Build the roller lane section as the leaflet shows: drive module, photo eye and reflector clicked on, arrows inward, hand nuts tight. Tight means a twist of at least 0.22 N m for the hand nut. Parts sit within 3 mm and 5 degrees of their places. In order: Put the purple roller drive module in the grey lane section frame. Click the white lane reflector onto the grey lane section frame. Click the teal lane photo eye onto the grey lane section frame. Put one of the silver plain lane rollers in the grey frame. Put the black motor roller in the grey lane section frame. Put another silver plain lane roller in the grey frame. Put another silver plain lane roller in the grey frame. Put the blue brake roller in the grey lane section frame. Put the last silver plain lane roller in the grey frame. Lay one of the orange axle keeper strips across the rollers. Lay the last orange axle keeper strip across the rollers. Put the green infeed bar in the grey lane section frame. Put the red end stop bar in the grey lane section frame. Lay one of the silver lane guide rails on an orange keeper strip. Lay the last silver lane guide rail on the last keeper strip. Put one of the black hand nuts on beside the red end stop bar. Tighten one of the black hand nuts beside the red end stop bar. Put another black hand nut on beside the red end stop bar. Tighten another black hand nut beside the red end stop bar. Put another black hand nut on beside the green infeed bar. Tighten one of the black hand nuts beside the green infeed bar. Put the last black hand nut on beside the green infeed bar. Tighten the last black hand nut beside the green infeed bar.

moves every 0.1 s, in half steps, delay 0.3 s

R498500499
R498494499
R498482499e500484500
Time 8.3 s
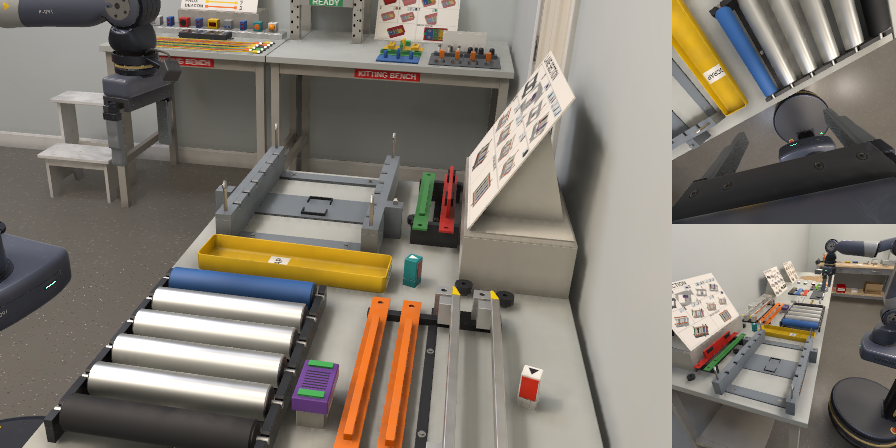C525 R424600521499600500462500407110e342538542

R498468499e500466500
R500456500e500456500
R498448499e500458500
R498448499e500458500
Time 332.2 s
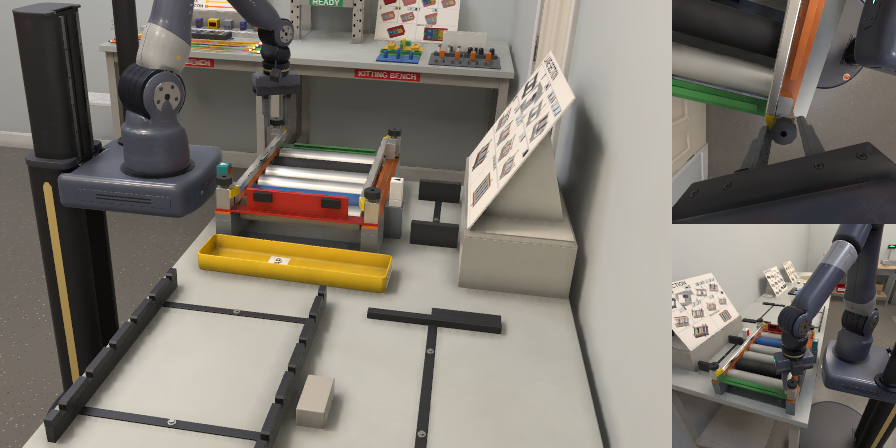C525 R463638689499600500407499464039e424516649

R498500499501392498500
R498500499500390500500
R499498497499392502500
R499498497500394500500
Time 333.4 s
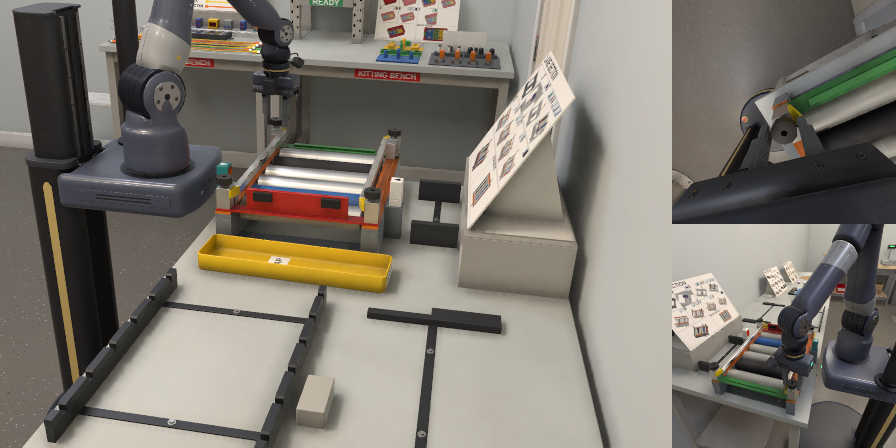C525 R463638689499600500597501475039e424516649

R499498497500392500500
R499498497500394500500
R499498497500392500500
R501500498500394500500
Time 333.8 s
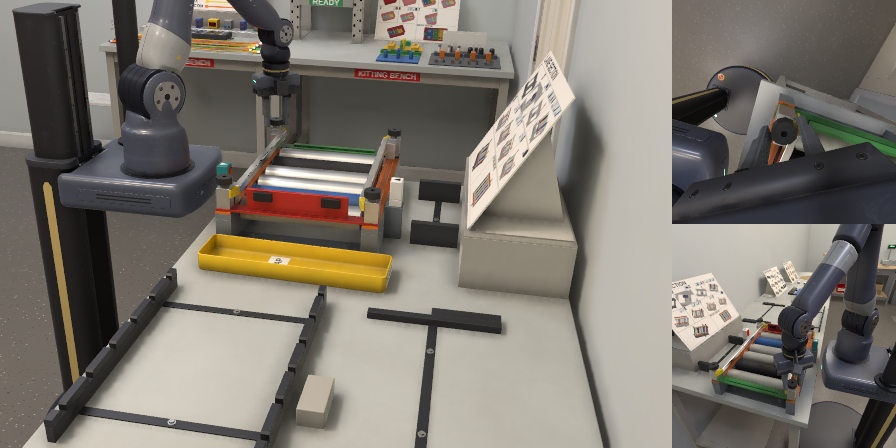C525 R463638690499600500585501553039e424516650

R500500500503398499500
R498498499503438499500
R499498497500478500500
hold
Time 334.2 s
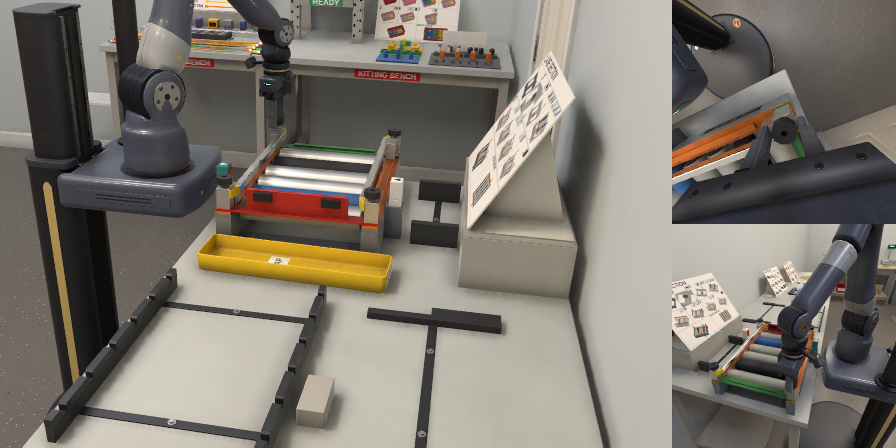C525 R463638689499600499521501598039e424516650

hold
R499498497500512500461
R499498497500528500500
R499500497500560500500
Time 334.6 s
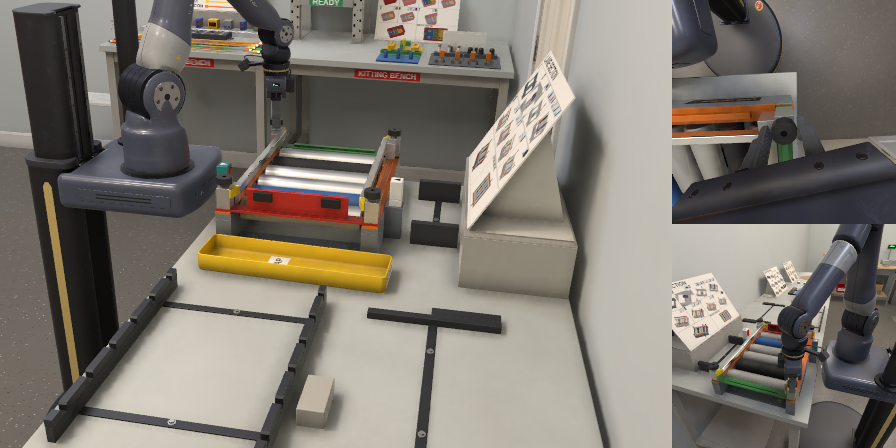C525 R463638690499600499493500600039e424516650

R499500497500592500500
R499500497500606500500
R499500497500610500500
R499500497500608500500
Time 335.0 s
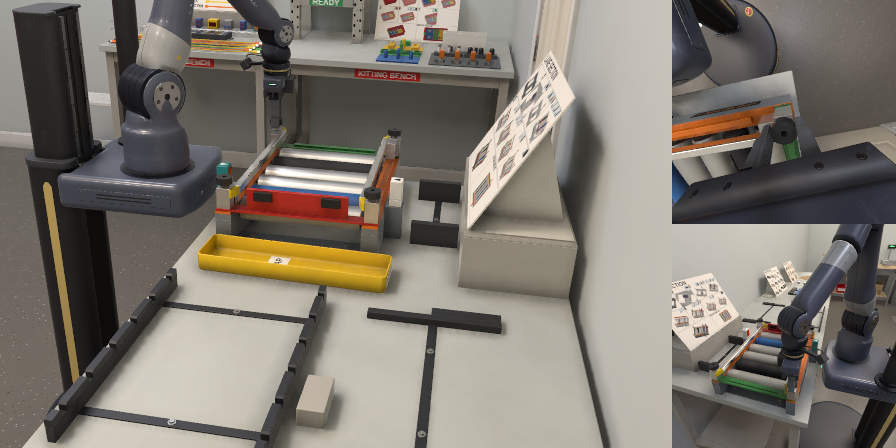C525 R463638690499600499516501599033e424516649

R499500497500608500500
R499500497500608500500
R499500497500608500500
R499500497500606500500
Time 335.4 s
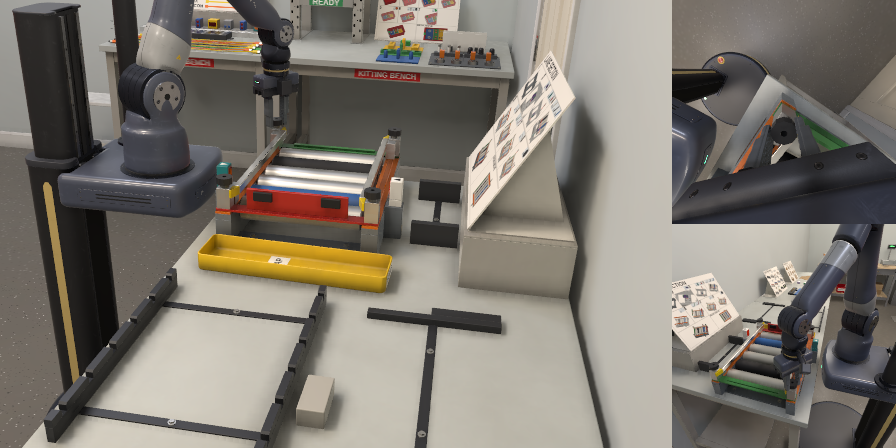C525 R463638690499600500576501565033e424516649

R499500497500608500500
R499500497499608502500
R499500497499608502500
R499500497500608500500
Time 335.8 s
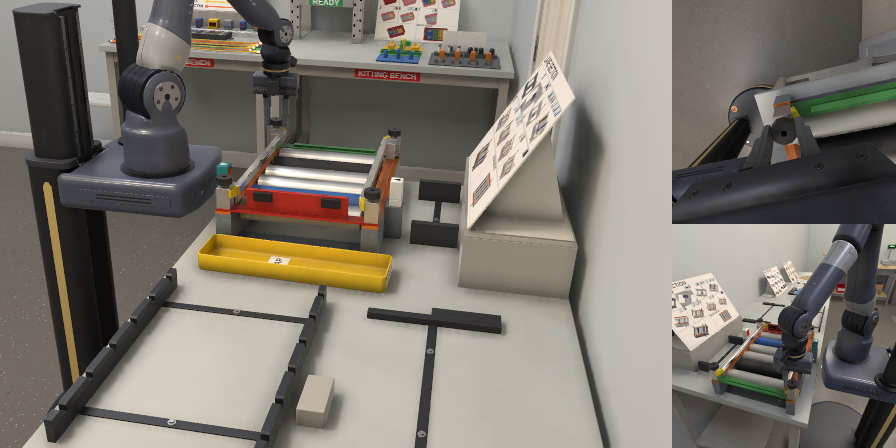C525 R463638690500600500598500480033e424516649

R499500497500608500500
R499500497500610500500
R499500497500608500500
R499500497500608500500
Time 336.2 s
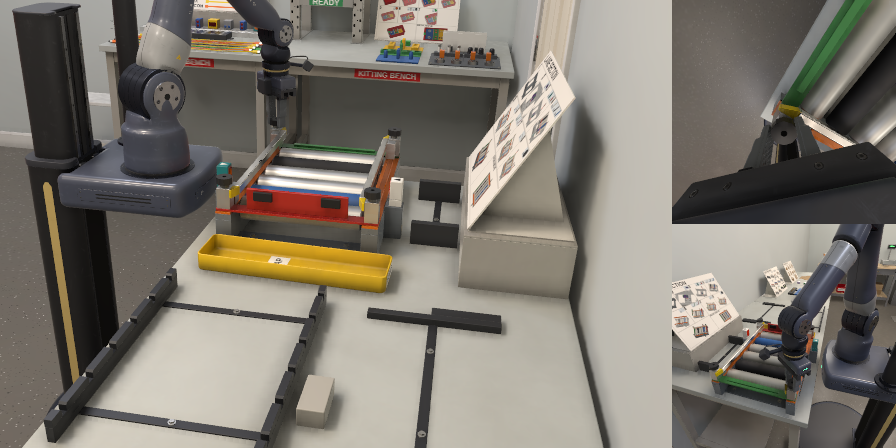C525 R463638690500600500554500416033e424516649

R499500497500608500500
R499500497500608500500
R499500497500608500500
R499500497502608501500
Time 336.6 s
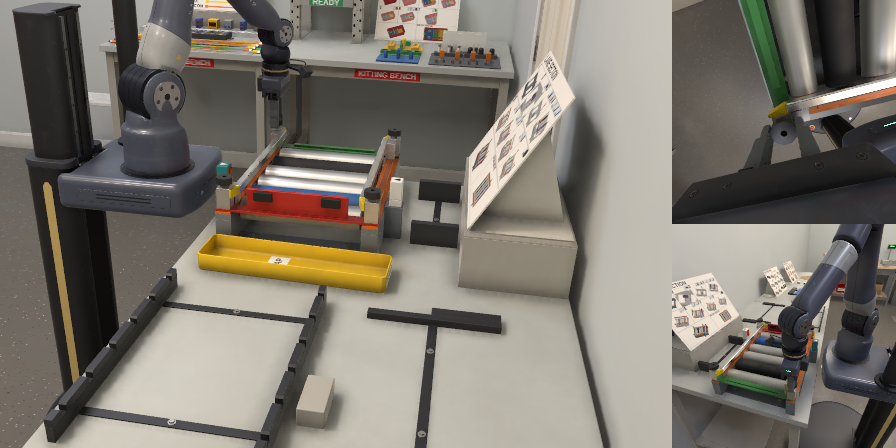C525 R463638690500600499476499403033e424516649

R499500497502608501500
R499500497500608500500
R499500497500608500500
R499500497500608500500
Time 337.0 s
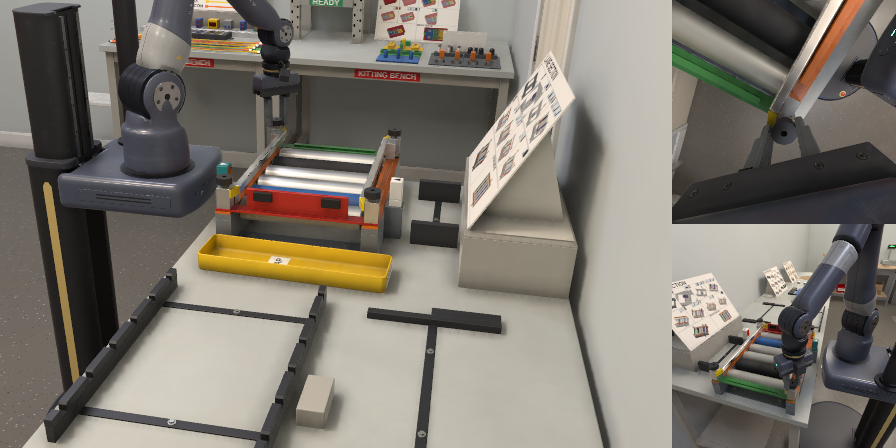C525 R463638690500600500414499450033e424516649

R499500497499602502500
R499500497500564500500
R499500497500524500500
hold
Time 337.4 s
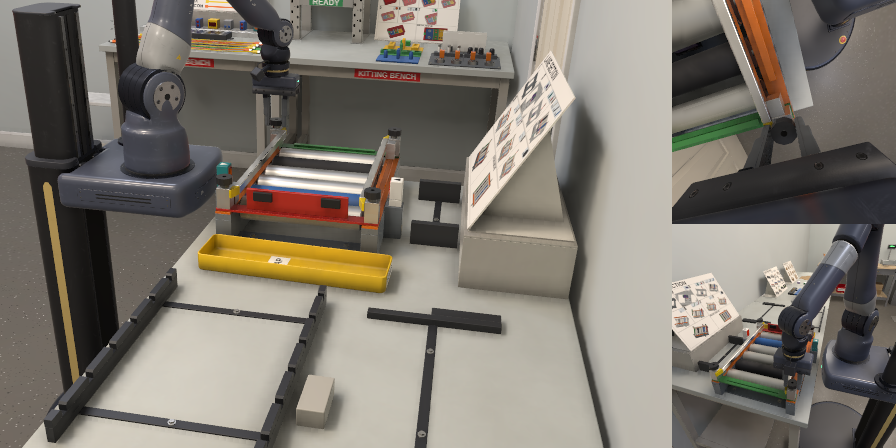C525 R463638690500600500404500527033e424516650

hold
R499500497502488501510
R499500497502470501507
R499500497500438500500
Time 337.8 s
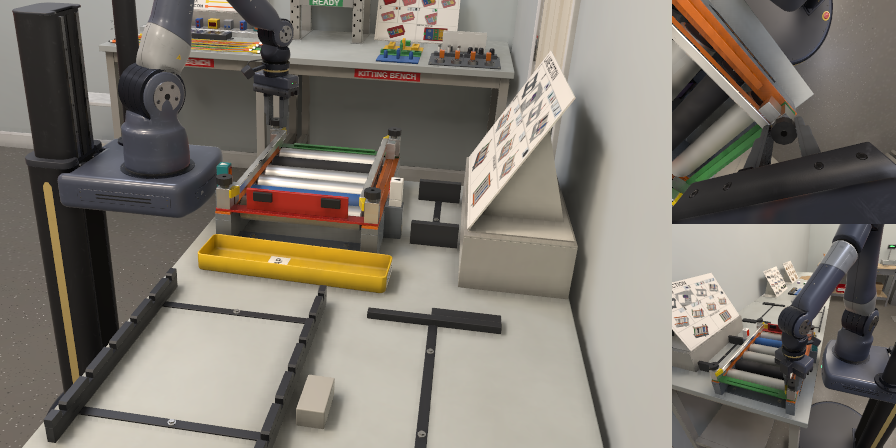C525 R463638690500600499416500554033e424516650

R501498498500410500500
R500498500500396500500
R498498499500392500500
R499500497500390500500
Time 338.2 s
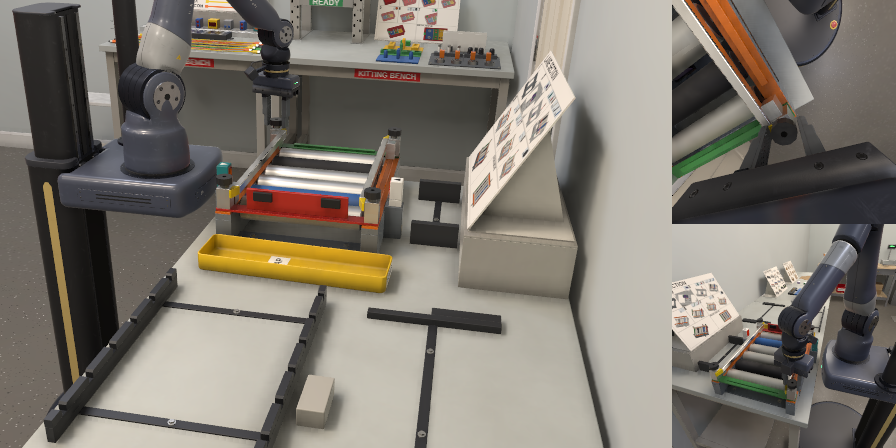C525 R463638689499600500405500532040e424516650

R499500497502390501500
R501500498502392501500
R501498498500390500500
R499498497501392498500
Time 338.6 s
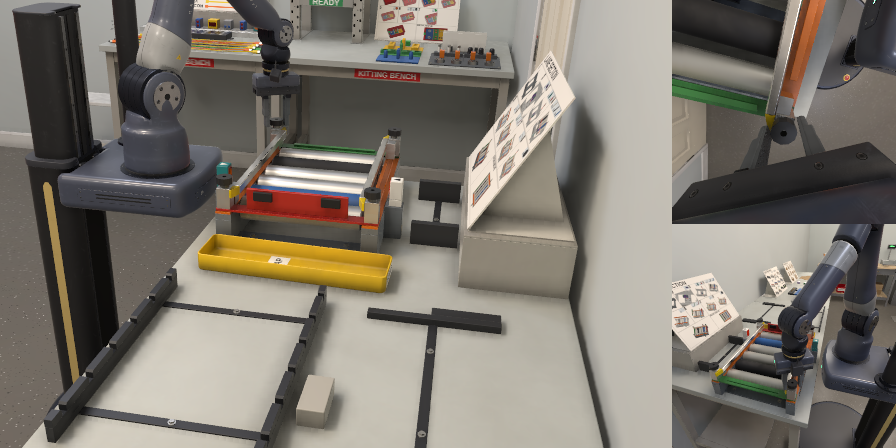C525 R463638690499600499411499455040e424516650

R498498499500392500500
R499498497500392500500
R499500497500392500500
R499500497500394500500
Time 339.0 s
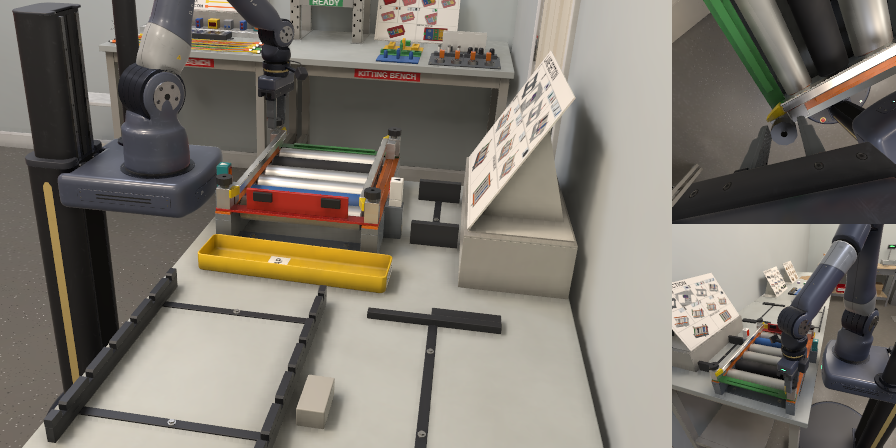C525 R464638690499600500472499404040e424516650

R498500499500392500500
R501498498502392501500
R499498497502392501500
R499498497501390498500
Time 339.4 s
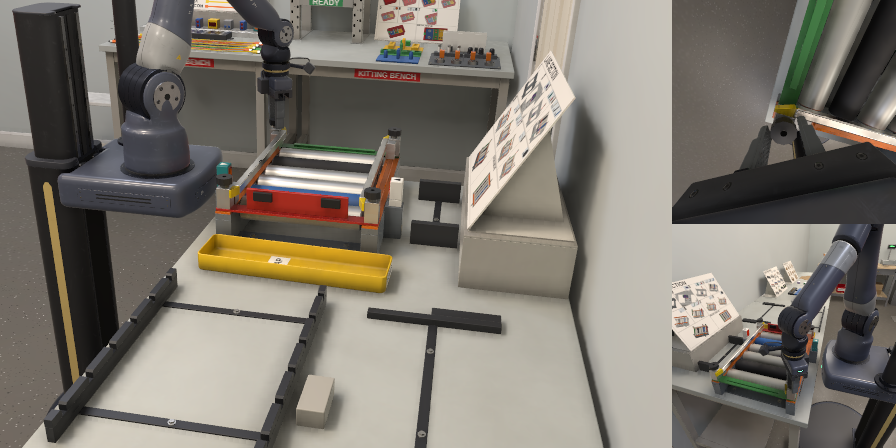C525 R463638689499600499541500409040e424516650

R499500497501392498500
R499500497500392500500
R501500498500392500500
R501498498500392500500
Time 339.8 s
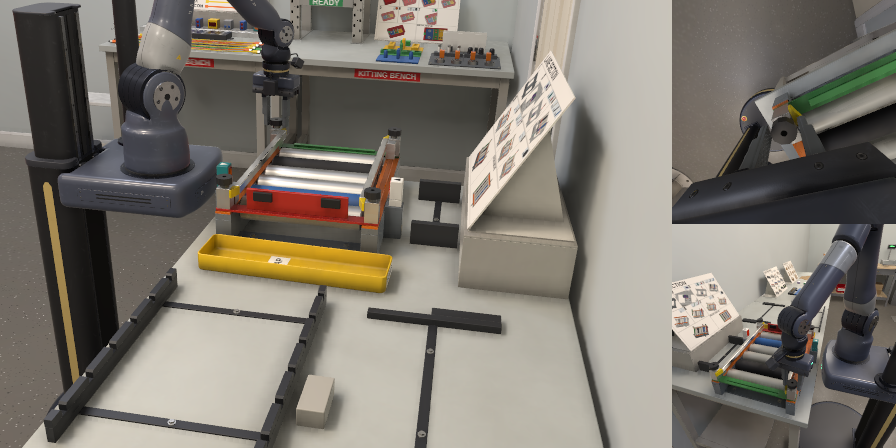C525 R463638690499600500597501477040e424516649

R499498497501392498500
R498498499501394498500
R498500499500394500500
R499500497500390500500
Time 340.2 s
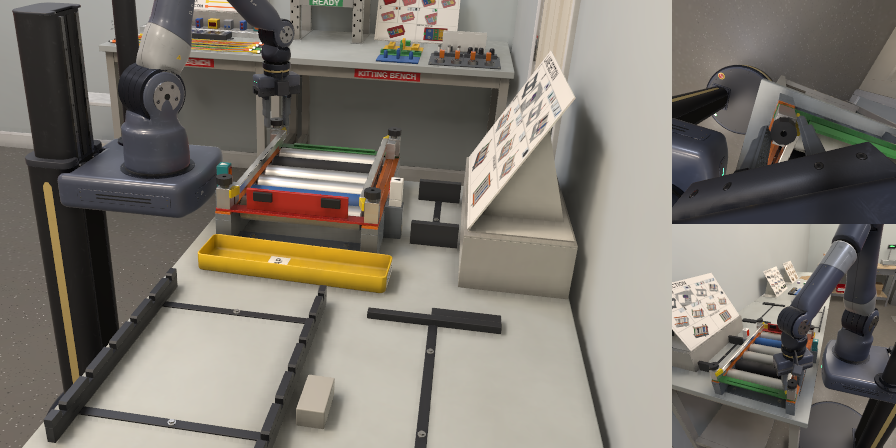C525 R464638690499600500589501546040e424516650

R501498498500398500500
R499498497500438500500
R499500497500478500500
hold
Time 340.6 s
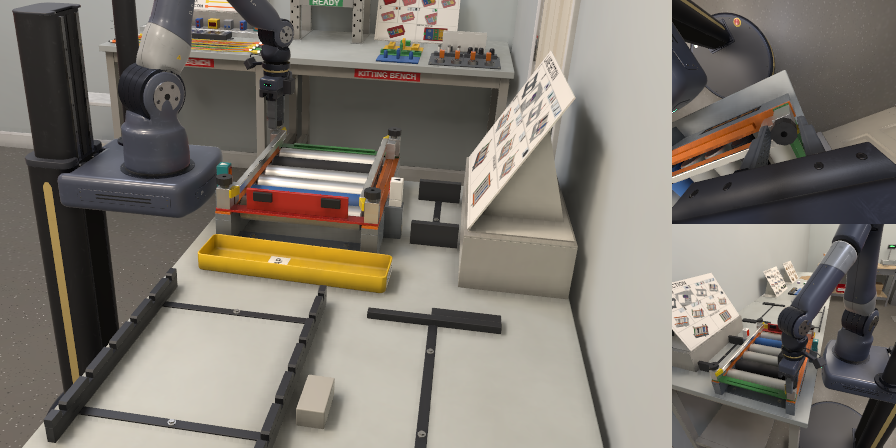C525 R463638690499600499518501598040e424516650

hold
R498498499502512501461
R498498499500528500500
R501498498500562500500
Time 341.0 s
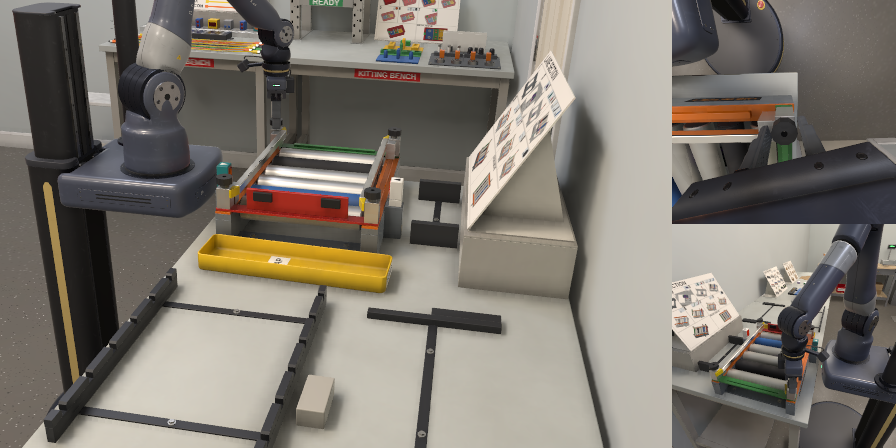C525 R463638689499600499490501600040e424516650

R501500498500592500500
R501500498500606500500
R501500498500608500500
R499500497500608500500
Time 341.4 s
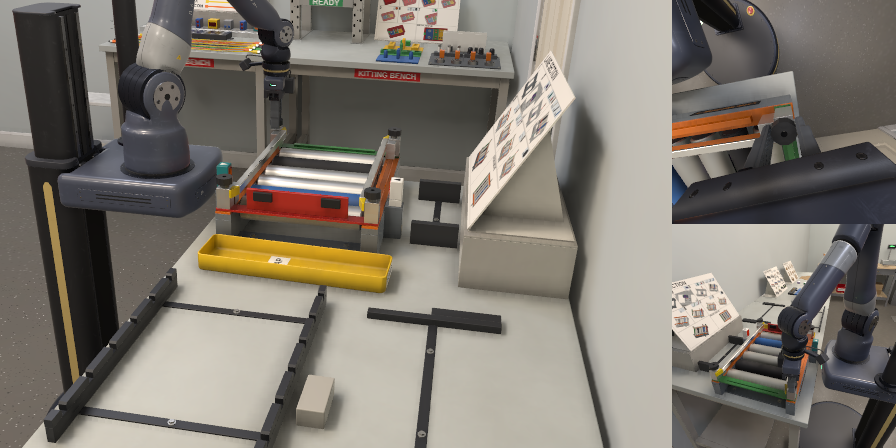C525 R463638690499600500514500599033e424516650

R499500497500610500500
R499500497500610500500
R499500497499608502500
R499500497499608502500
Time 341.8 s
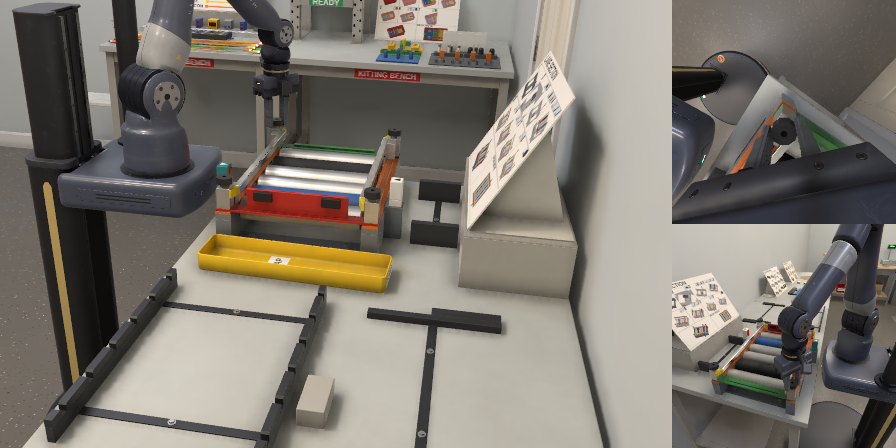C525 R463638690499600500581501559033e424516650

R499500497499608502500
R499500497499608502500
R499500497499610502500
R499500497499608502500
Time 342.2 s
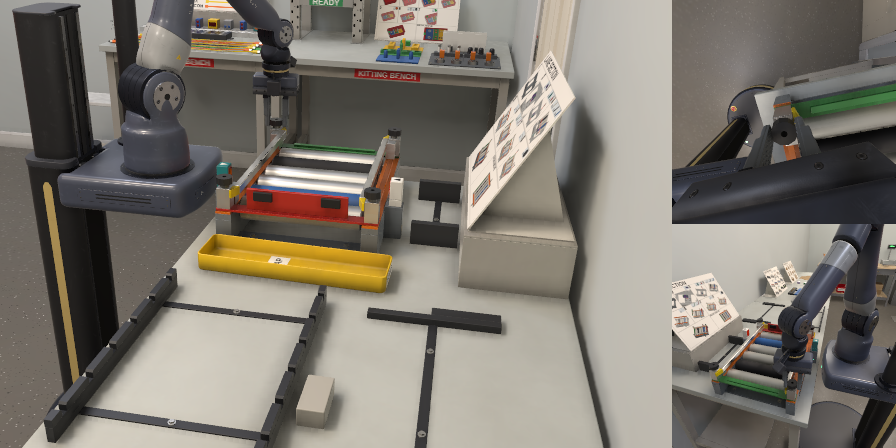C525 R463638690500600500598500482033e424516650

R499500497501608503500
R499500497501608503500
R499500497501606503500
R499500497502610501500
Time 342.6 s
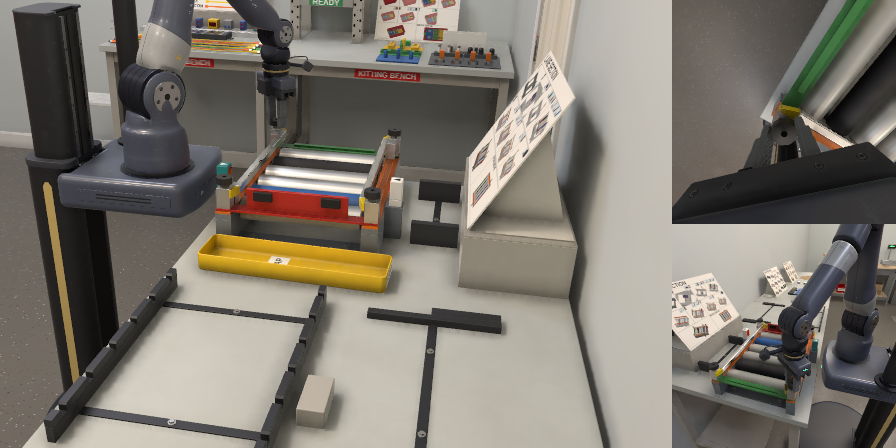C525 R464638690500600499555500416033e424516650

R499500497500608500500
R498500499500608500500
R498500499500608500500
R498500499500608500500
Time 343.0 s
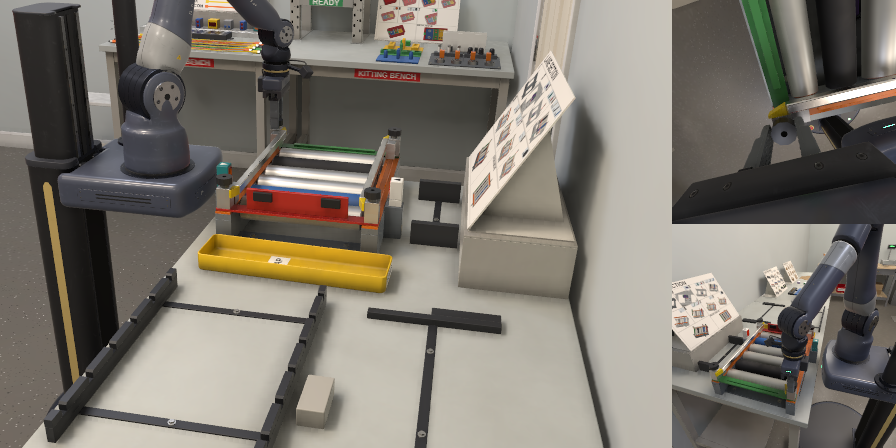C525 R464638690499600499477499403033e424516650

R498500499500608500500
R498500499500610500500
R498500499500608500500
R498500499500608500500
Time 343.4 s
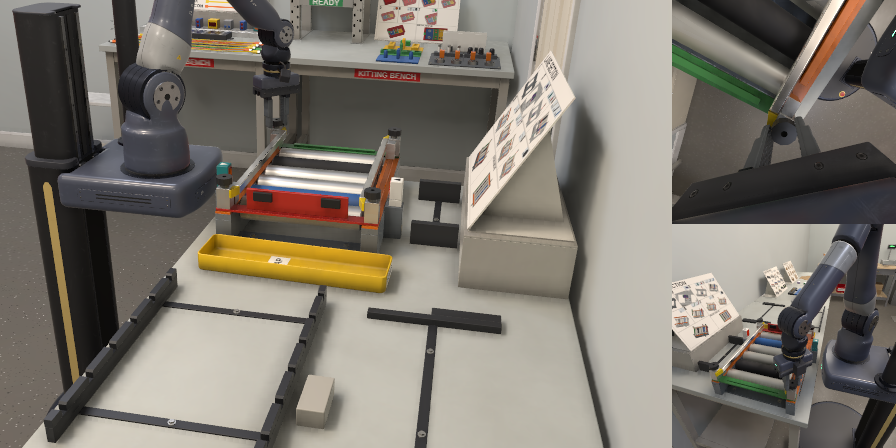C525 R464638689499600499414499449033e424516650

R498500499500602500500
R500500500500562500500
R501500498500524500500
hold
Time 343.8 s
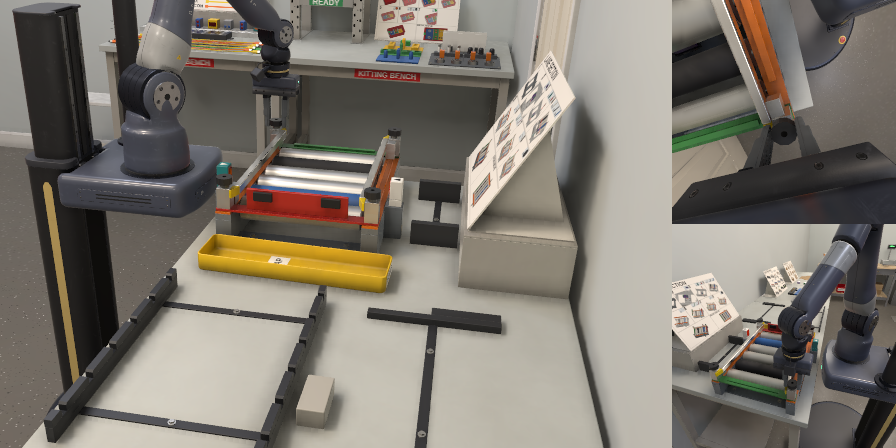C525 R463638689499600499402499518033e424516650

hold
R500500500500488500510
R500500500500470500506
R500500500500438500500
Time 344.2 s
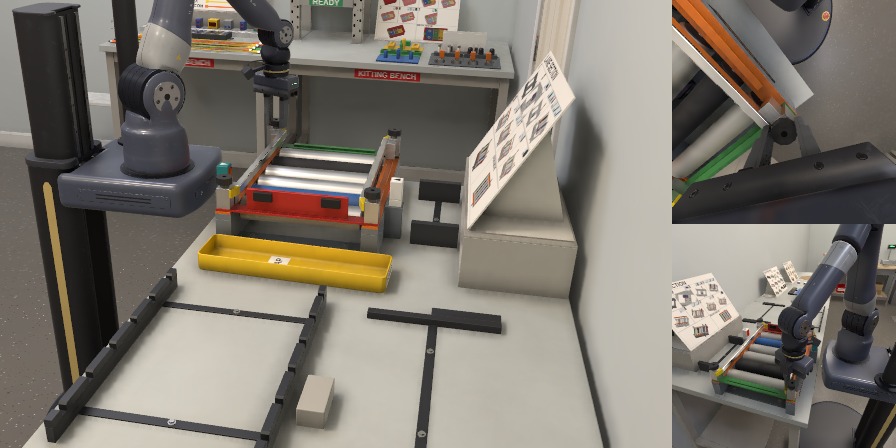C525 R463638689499600500416500554033e424516650

R499498497500408500500
R499498497500394500500
R499498497500390500500
R499500497502390501500
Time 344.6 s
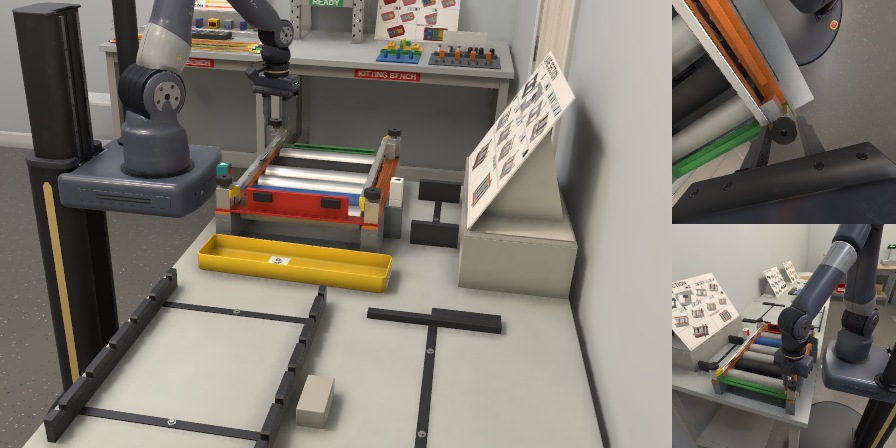C525 R464638690499600499405500532039e425516650

R499500497502390501500
R499500497500390500500
R499498497500390500500
R499498497500392500500
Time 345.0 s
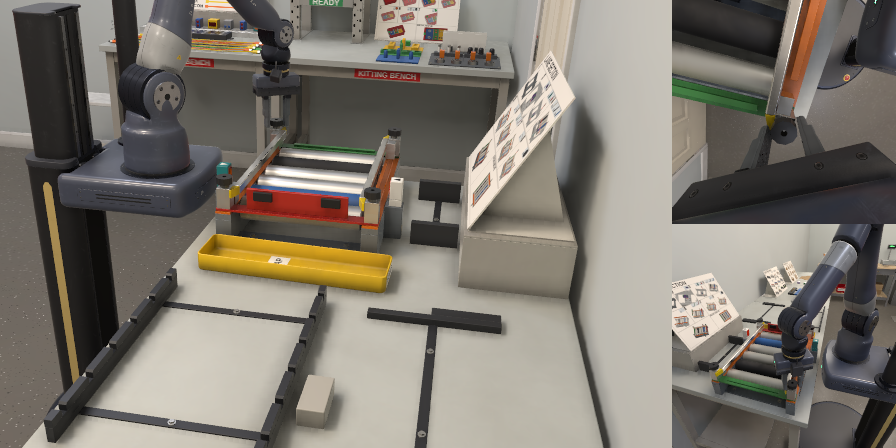C525 R463638690499600500411499455039e424516650

R501498498501392498500
R501500498501394498500
R499500497500392500500
R499500497500390500500
